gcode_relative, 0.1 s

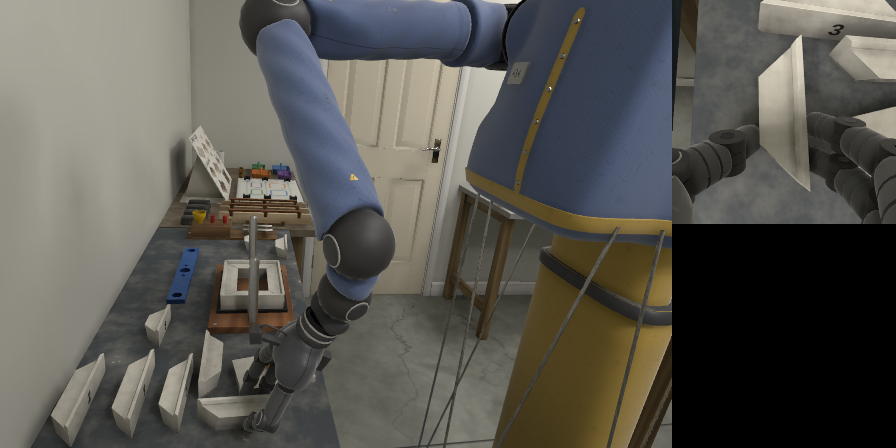R 640 158 36, 44 -19 -88, -10 -98 16, 31, tips 0 -29 177, 15 25 178, -15 25 178. Camera 671 725 551, -22 -92 -33, -97 20 9

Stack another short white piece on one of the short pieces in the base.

G91 G1 X0.0 Y0.0 Z0.0 A0.0 B0.0 C0.0 S13.4
M100 (thumb) 0.0 9.2 -5.3
M100 (index) 0.0 -6.5 -3.0
M100 (middle) 0.0 -7.1 -3.6
